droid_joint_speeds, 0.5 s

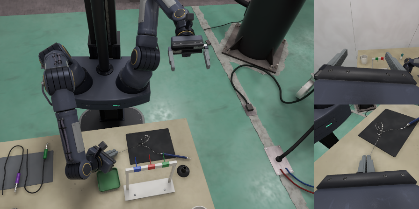R joints -27 68 -25 68 43 87 39, 451 55 15, -57 51 -64, 66 75 0, 2. L joints 11 -49 -7 129 40 21 111, 328 333 412, 100 0 -9, -1 -100 -8, 110. Torso joints 488. Camera 954 116 1054, -58 11 -80, 8 99 8

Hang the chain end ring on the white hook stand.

[-0.10, -0.22, -0.04, 0.24, 0.15, -0.22, 0.23, 0.97, 0.00, 0.00, 0.00, 0.00, 0.00, 0.00, 0.00, 0.00, 0.000]
